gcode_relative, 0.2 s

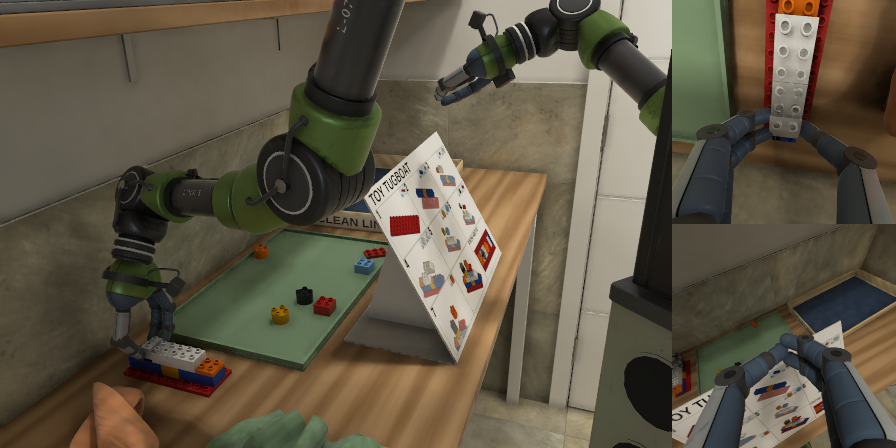R 480 -86 371, 79 26 -56, 27 -96 -6, 0, tips 0 -4 145, 12 4 146, -12 5 146. L 466 475 47, 5 -4 -100, -66 75 -7, 25, tips 0 23 144, 12 -20 146, -12 -20 146. Base. Camera -353 517 544, 84 -39 -38, -43 -90 -4

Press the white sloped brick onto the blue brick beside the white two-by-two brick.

T1 G91 G1 X-0.4 Y-0.2 Z0.1
T2 G91 G1 X-0.5 Y-0.7 Z-4.0 A0.0 B0.0 C0.0 S10.3
